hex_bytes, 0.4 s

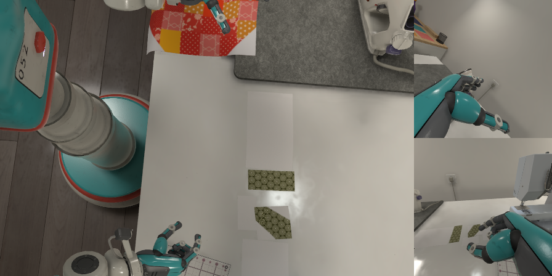R -33 690 -31, 45 58 68, 85 -4 -53, 15, tips 10 14 82, 10 48 82, 4 29 49, -7 27 44, -14 26 39. L 48 515 253, 70 -6 -71, -71 -7 -70, 63, tips 10 8 81, 14 -69 82, 3 -70 83, -8 -70 80, -19 -69 68. Camera 845, 0 99 17, 100 0 0

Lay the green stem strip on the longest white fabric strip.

8608C19228C46E272CBE6800800800800800800800800800800800800800800800800800800800800800000800800800800800800800800800800800800800800800
